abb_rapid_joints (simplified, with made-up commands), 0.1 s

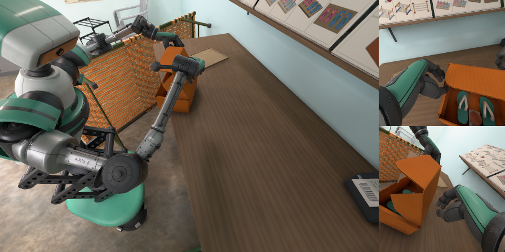R joints 91 32 -51 91 91 -64 -18, 607 2 973, 14 31 -94, 35 87 34, 6, tips 15 36 125, 24 57 125, 6 57 125, -10 41 66, -21 39 60. L joints 69 72 -33 120 68 -57 61, 592 216 979, 29 -50 -81, -96 -15 -25, 18, tips 16 -29 125, 23 -63 126, 6 -61 125, -10 -41 66, -21 -39 59. Torso joints 123. Base. Camera 477 -595 1369, 12 65 -75, 97 -23 -4
T_ROB_R: MoveAbsJ [90.6,32.3,-51.1,90.7,91.0,-64.3,-17.8], v10, fine, tool0;
T_ROB_R: g_MoveTo 5.7;
T_ROB_R: Set_thumb [15.3,36.3,124.7];
T_ROB_R: Set_index [24.1,57.3,124.8];
T_ROB_R: Set_middle [6.4,56.7,125.0];
T_ROB_R: Set_ring [-10.0,40.7,65.9];
T_ROB_R: Set_little [-21.0,39.4,59.9];
T_ROB_L: MoveAbsJ [68.8,71.8,-33.1,120.1,67.8,-56.9,61.2], v10, fine, tool0;
T_ROB_L: g_MoveTo 17.6;
T_ROB_L: Set_thumb [16.3,-29.2,124.7];
T_ROB_L: Set_index [23.3,-62.5,125.7];
T_ROB_L: Set_middle [6.1,-61.1,125.4];
T_ROB_L: Set_ring [-9.8,-40.6,65.6];
T_ROB_L: Set_little [-21.2,-39.2,59.3];
Set_torso [123.3];
Set_base [0.0,0.0,0.0];

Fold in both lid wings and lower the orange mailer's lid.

T_ROB_R: MoveAbsJ [90.5,32.3,-51.1,90.7,91.1,-64.3,-17.9], v10, fine, tool0;
T_ROB_R: g_MoveTo 5.5;
T_ROB_R: Set_thumb [15.2,36.0,124.7];
T_ROB_R: Set_index [24.9,56.6,124.8];
T_ROB_R: Set_middle [6.4,56.8,125.0];
T_ROB_R: Set_little [-21.6,39.4,59.9];
T_ROB_L: MoveAbsJ [74.3,67.9,-33.5,115.3,77.7,-62.2,40.7], v300, fine, tool0;
T_ROB_L: g_MoveTo 14.8;
T_ROB_L: Set_thumb [14.6,-30.6,124.2];
T_ROB_L: Set_index [24.2,-60.6,125.7];
T_ROB_L: Set_middle [6.1,-61.2,125.5];
T_ROB_L: Set_ring [-9.8,-40.4,65.0];
T_ROB_L: Set_little [-20.9,-39.3,59.0];
Set_base [-0.1,0.0,0.0];
